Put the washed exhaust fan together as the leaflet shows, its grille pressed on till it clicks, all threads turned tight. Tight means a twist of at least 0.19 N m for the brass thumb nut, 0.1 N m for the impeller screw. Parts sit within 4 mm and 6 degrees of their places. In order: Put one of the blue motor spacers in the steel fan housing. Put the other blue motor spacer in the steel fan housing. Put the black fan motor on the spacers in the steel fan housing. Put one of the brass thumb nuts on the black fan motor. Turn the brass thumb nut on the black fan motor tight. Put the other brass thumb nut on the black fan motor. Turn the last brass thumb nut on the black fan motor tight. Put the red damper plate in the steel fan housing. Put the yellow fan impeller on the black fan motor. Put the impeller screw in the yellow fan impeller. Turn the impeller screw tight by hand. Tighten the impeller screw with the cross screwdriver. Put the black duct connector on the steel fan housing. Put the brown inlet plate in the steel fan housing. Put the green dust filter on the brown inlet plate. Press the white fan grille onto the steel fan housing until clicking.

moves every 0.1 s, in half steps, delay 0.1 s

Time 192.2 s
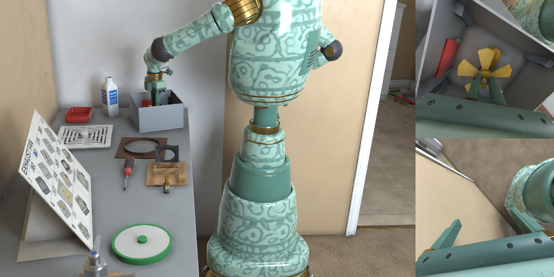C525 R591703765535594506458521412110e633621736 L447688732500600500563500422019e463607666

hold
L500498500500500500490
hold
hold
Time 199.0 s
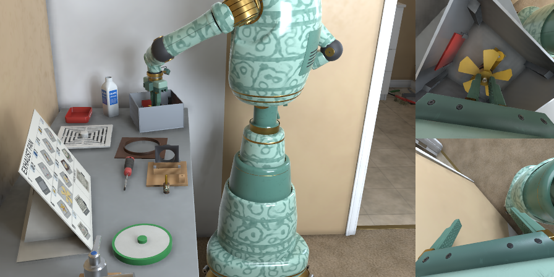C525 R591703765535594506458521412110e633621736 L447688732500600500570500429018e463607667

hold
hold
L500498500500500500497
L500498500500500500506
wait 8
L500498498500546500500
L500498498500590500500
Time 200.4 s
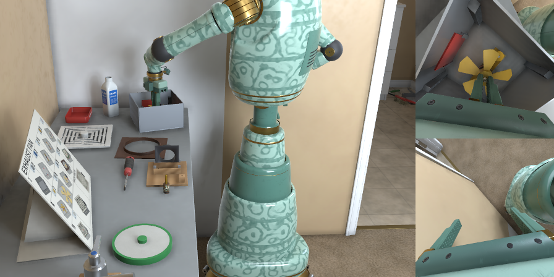C525 R591703765535594506458521412110e633621736 L447688732500600500570500429010e463607667

L500498498500606500500
L500498500500608502500
L500498500500608502500
L500498500500608502500e496494500
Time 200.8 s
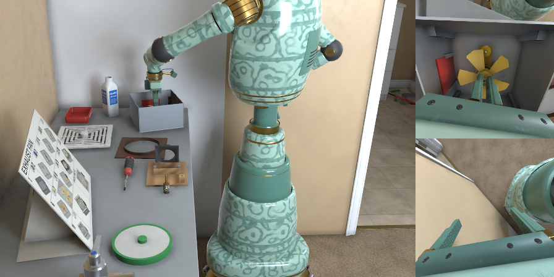C525 R591703765535594506458521412110e633621736 L447689732500600500505500400010e463607666

L500498500500610500500
L500496500500610500500
L500496500500608502500
L500496500500608502500
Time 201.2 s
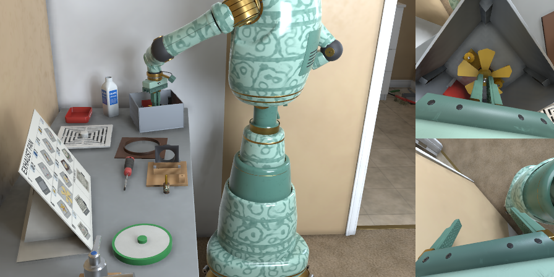C525 R591703765535594506458521412110e633621736 L447689732501600499432500427010e463607667

L500496500500608502500
L500496500500610502500
L500496500500608500500
L502496500500608500500e496494500
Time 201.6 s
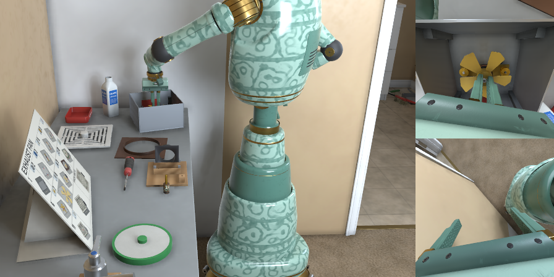C525 R591703765535594506458521412110e633621736 L447689732500600499400500499010e463607666

L502496500500610502500
L502496500500610502500
L502496500500608500500
L502496500500608500500
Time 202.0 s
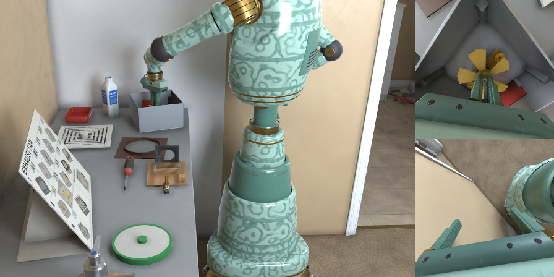C525 R591703765535594506458521412110e633621736 L446689732500600499437500578010e463607667

L502496500502608502500
L502496500502610502500
L502496500500608500500e498494502
L502496500498608500500
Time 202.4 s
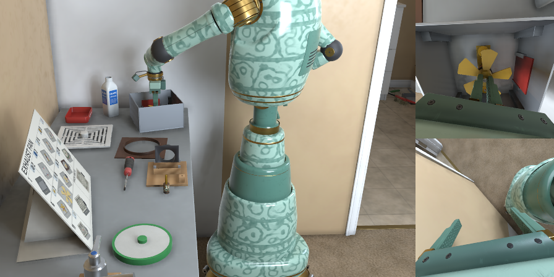C525 R591703765535594506458521412110e633621736 L446689732500600500513500599010e463607666

L502496500500610502500
L502496500500608502500
L502496500500608502500
L502496500500602500510
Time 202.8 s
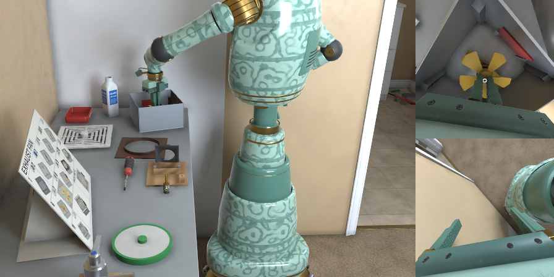C525 R591703765535594506458521412110e633621736 L446689732499600500574500568010e463607666

L502496498500564500508
L502498498500524500500
hold
L500500500500492500500
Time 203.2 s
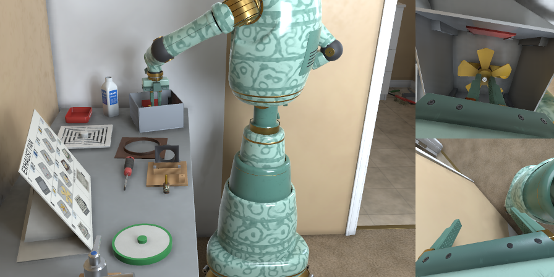C525 R591703765535594506458521412110e633621736 L447688732500600500597500524018e463607666

L500500500500454500500
L500500500500414498500e498494502
L500500500500396498500
L500498500500392500500
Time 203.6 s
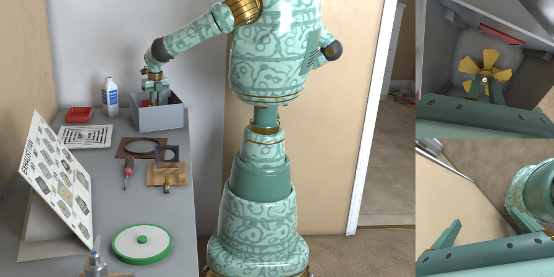C525 R591703765535594506458521412110e633621736 L447688732500600500584500554018e463607666

L500498500500390500500
L500498500500392498500
L500500500500392498500
L500500500500392498500
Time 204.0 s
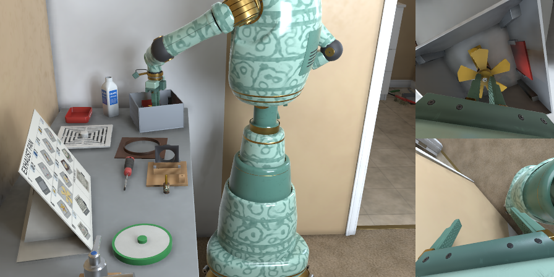C525 R591703765535594506458521412110e633621736 L447688732500600500519500598018e463607666

L500500498500392500500e496496502
L500500498500390500500
L500498500500390498500
L502498500500392498500
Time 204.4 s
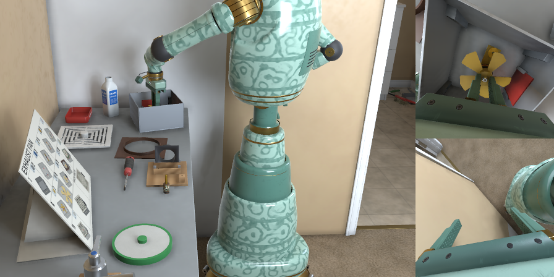C525 R591703765535594506458521412110e633621736 L446688732499600500442500582018e463606666

L502500500500392498500
L500500500500392498500
L500500500500392498500
L500500500500392498500e498496502
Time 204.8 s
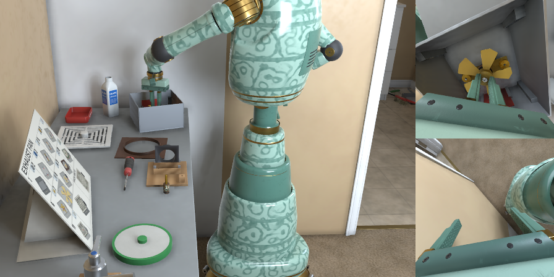C525 R591703765535594506458521412110e633621736 L447688732500600500401500515018e463607666

L500498500500392498500
L500498500500392498500
L502498500500390498500
L500500498498392500500
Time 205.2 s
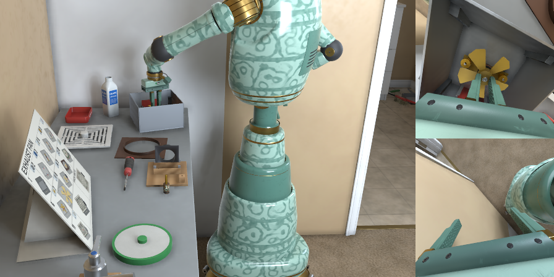C525 R591703765535594506458521412110e633621736 L447688732501600500427501432018e463607666

L500500498498392500500
L500500500500390498500e498496500
L500500500502390498500
L500498500500392500500
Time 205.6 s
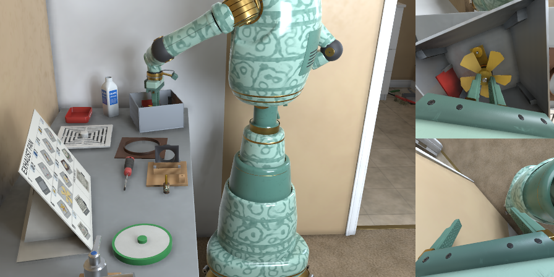C525 R591703765535594506458521412110e633621736 L447688732501600500499500400018e463607666

L502498500500392500500
L502498502500400498500
L500500500500436498500
L500500500500476500500
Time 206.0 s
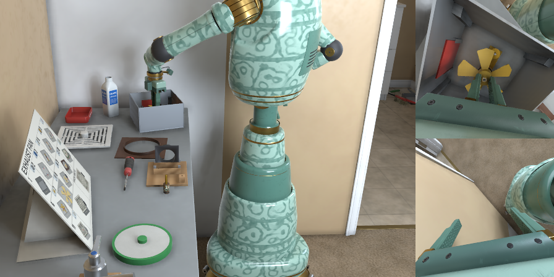C525 R591703765535594506458521412110e633621736 L447688732501600500567500426018e463607666

hold
L500500500500500500491
hold
hold
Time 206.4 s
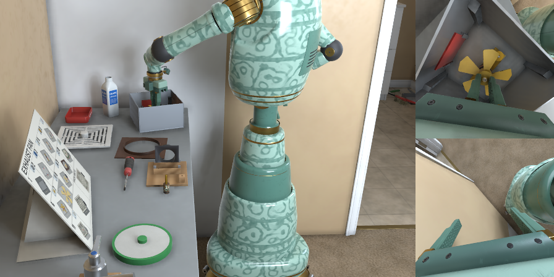C525 R591703765535594506458521412110e633621736 L447688732500600500570500429010e463607666

hold
L500500500500502500497
L500500500500502500506
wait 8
L502502500500544502500
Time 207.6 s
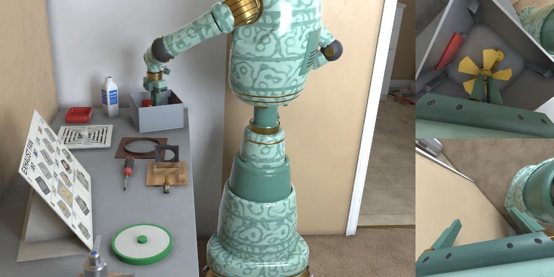C525 R591703765535594506458521412110e633621736 L447688732501600500570500428010e463607666

L502502500500588502500
L502502500500606500500
L500502500500610500500e498496502
L500500500500608500500
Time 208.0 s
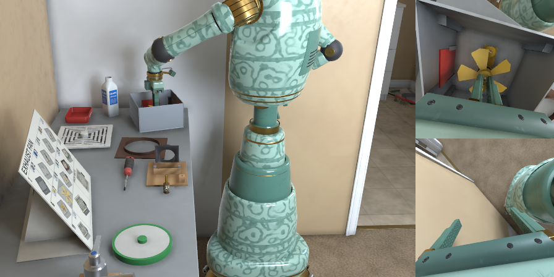C525 R591703765535594506458521412110e633621736 L447688732500600500525500403010e463607666

L500500500500610500500
L500500500500608502500
L500500500500608502500
L500500500500608502500
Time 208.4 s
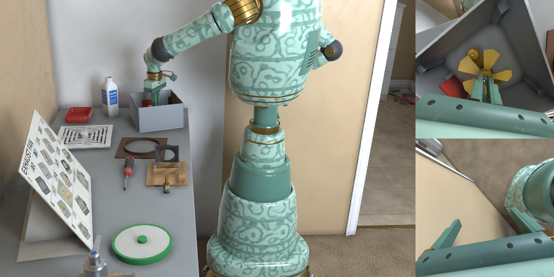C525 R591703765535594506458521412110e633621736 L447688732500600500439500421010e463607666

L500500500500608500500
L502500500500610502500
L502500500500608502500e498494502
L502500500500608502500
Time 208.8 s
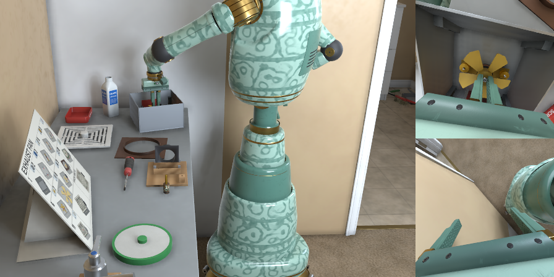C525 R591703765535594506458521412110e633621736 L447688732500600500402500478010e463607666

L502500500500608500500
L502500500500610500500
L502500500500610502500
L502500500500608502500
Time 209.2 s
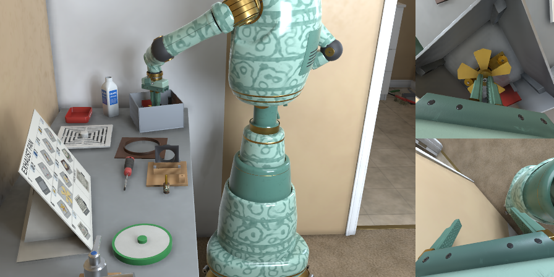C525 R591703765535594506458521412110e633621736 L446688732500600500423500564010e463607666

L502500500500608502500
L502500500500608500500
L502500500500610500500
L502500500500608502500e496496500
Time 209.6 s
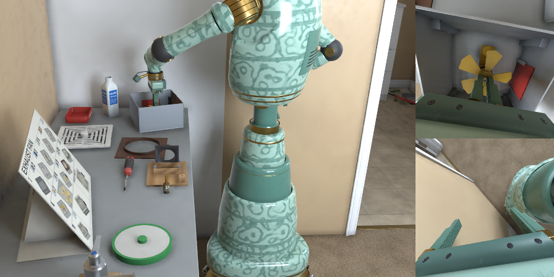C525 R591703765535594506458521412110e633621736 L446688732500600500482500598010e463607666

L502500500500608502500
L502500500500608500500
L502500500500608500500
L502500500500610500500
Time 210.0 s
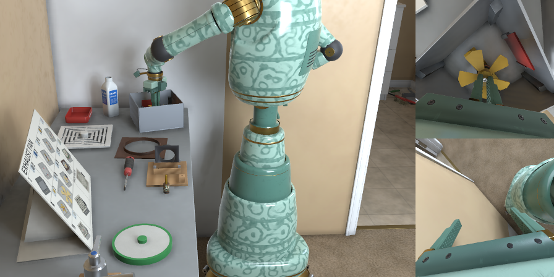C525 R591703765535594506458521412110e633621736 L446688732500600500559500581010e463607666

L502500500500602502510
L502500500500564500508
L500498500500524500500
hold
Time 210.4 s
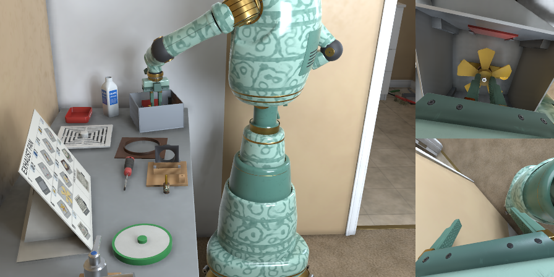C525 R591703765535594506458521412110e633621736 L447689732500600500597500525018e463607666

L498500498500492500500
L500500498500454500500
L500500500500414500500e498496500
L500500500500394498500
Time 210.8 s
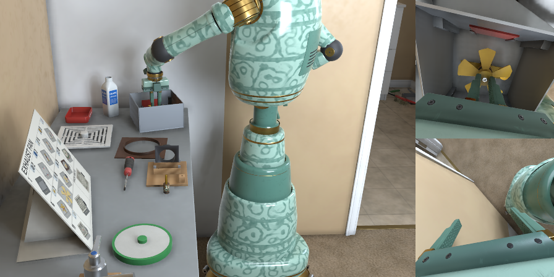C525 R591703765535594506458521412110e633621736 L447689732500600500593500537018e463607666

L500498500500392498500
L500498500500392500500
L500500500500390500500
L502500500500390498500
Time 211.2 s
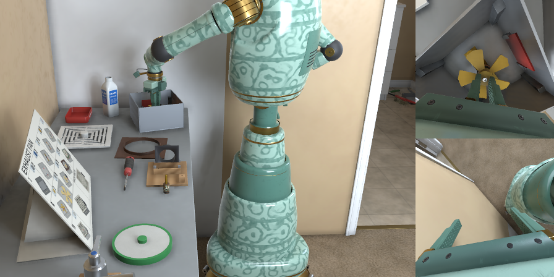C525 R591703765535594506458521412110e633621736 L447688732500600500539500592018e463607666

L502500500500392498500e498496504
L500500500500392498500
L500498500500390498500
L500498500500392498500
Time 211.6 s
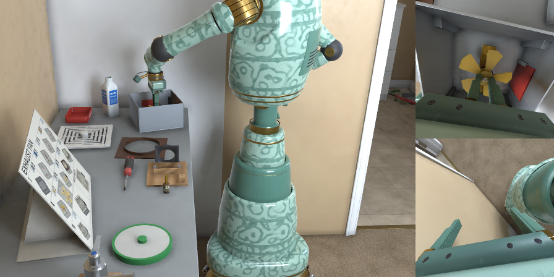C525 R591703765535594506458521412110e633621736 L447689732500600500451500587018e463607666

L500500500500392500500
L500500500498392500500
L502500500500392498500
L500500498500392498500e498496500
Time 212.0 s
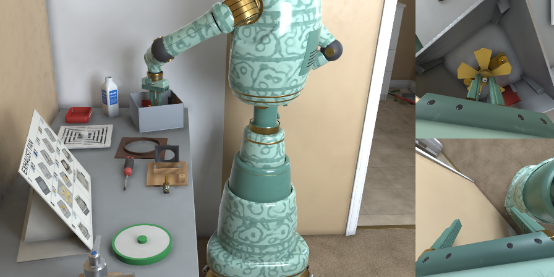C525 R591703765535594506458521412110e633621736 L447688732500600500406500535018e463607667

L500500498500392498500
L500498500500392498500
L502498500500392498500
L500500500500390500500
